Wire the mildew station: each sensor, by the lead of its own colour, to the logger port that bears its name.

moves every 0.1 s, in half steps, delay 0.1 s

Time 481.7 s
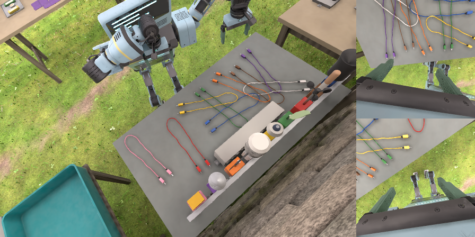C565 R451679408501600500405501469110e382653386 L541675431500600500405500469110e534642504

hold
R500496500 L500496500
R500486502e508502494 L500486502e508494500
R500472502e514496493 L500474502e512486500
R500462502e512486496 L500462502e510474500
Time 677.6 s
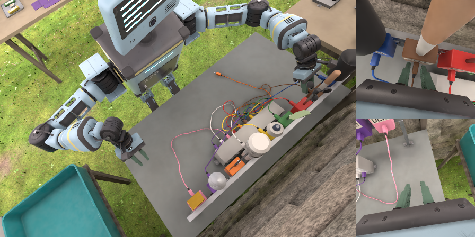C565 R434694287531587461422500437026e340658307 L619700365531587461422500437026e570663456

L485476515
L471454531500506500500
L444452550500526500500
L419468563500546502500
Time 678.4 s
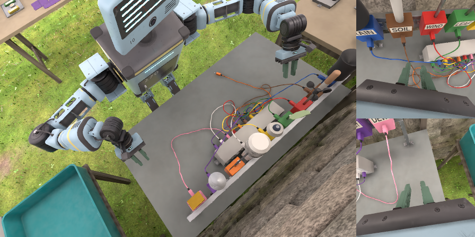C565 R434694287531587461422500437026e340658307 L594693384508587450401500485026e564663485

L395530570500582502500
L399530568500582502500
L403530564500582502500
L407532562502582502500
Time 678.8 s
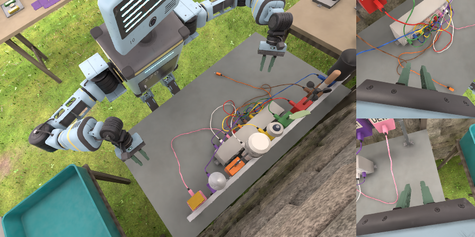C565 R434694287531587461422500437026e340658307 L575699398482587453407501537026e559662496

L412532558502582502500
L416530555500582502500
L424530549500582502500
L430530545500582500500
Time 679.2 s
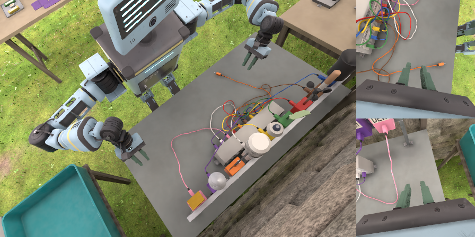C565 R434694287531587461422500437026e340658307 L554706412457587475451500587026e557662500

L434530541502582500500
L436530539502580500500
L440530538500580502500e519506471
L444534536500578502500
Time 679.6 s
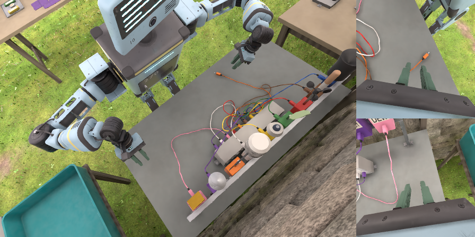C565 R434694287531587461422500437026e340658307 L541712420450587501502500600026e559664496

L455556532500568500500
L463582526502556500500
L477580515500532500500
L492564504
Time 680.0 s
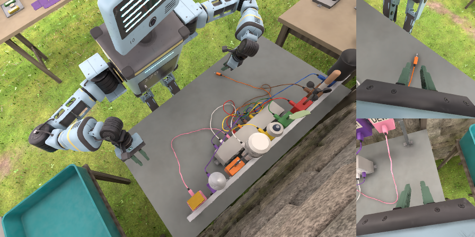C565 R434694287531587461422500437026e340658307 L531724427457587526551500586026e562667489

L500536500500500500500
L502512500500500500500
hold
hold
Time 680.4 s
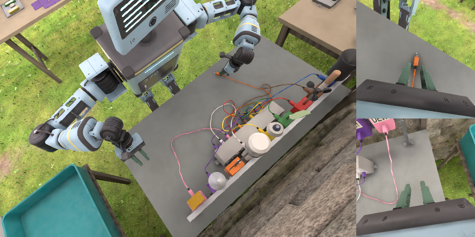C565 R434694287531587461422500437026e340658307 L530733428458586528555500584026e563670487

hold
L490520508500494500500
L481542517500488500500
L479546517500490500500
L484536511
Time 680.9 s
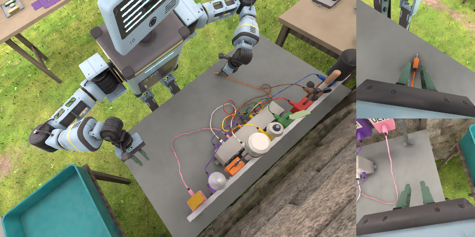C565 R434694287531587461422500437026e340658307 L528739430457586526550500586026e561671490

L490520506
hold
hold
L500500502500498498474
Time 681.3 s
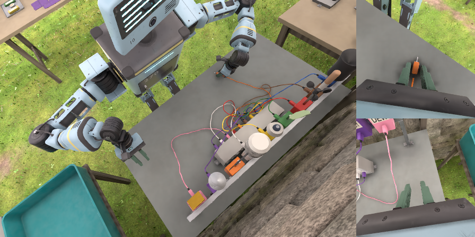C565 R434694287531587461422500437026e340658307 L526742431456586525550500587026e561672490

hold
L500500500500500500500
hold
hold
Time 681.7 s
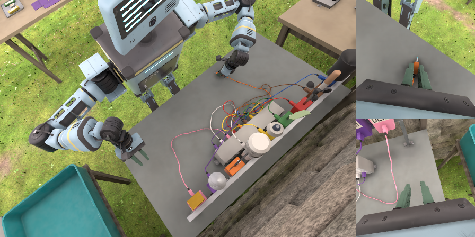C565 R434694287531587461422500437026e340658307 L526742431457587525549500587013e561672490

hold
L502468500
L500432496500498500500
L497408484500490500500
L491402466500480500500
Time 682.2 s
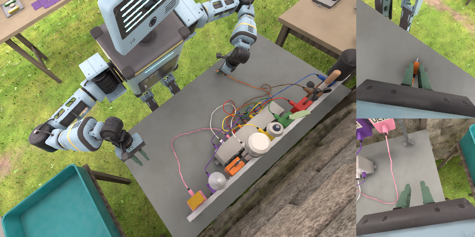C565 R434694287531587461422500437026e340658307 L526733430457587524548500588013e561668492

L485412431500460502500
L478428397500440502500
L477440379500430502500e525496439
L475446373500426500500e525494433
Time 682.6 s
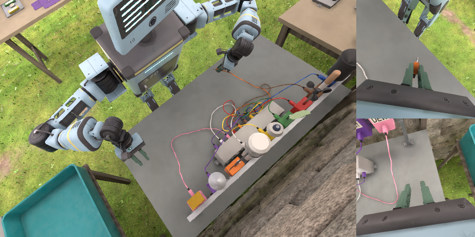C565 R434694287531587461422500437026e340658307 L523717417452587511522500597013e563668487

L477448371498422500500e521492429
L477450369498422500500e521490427
L479452369498422500500
L481458369498420500500
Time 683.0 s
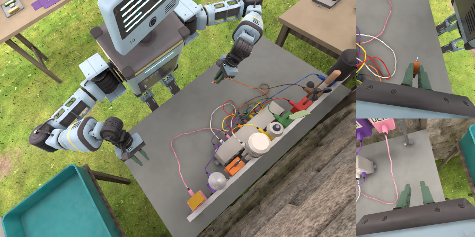C565 R434694287531587461422500437026e340658307 L517704387455587481461500592013e569665467

L481462367498420500500
L481468367498420500500
L483474367498418500500e489466373
L485478369498418500500
